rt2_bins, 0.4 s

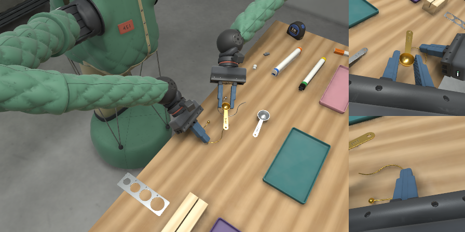R 675 -190 15, 80 9 -60, 11 -99 0, 0. L 670 -84 88, 50 -68 -54, -81 -59 0, 27. Camera 933 -642 782, -40 47 -79, 75 66 1

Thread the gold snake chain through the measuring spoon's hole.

0 128 127 156 138 131 130 254 129 128 128 128 128 128 255
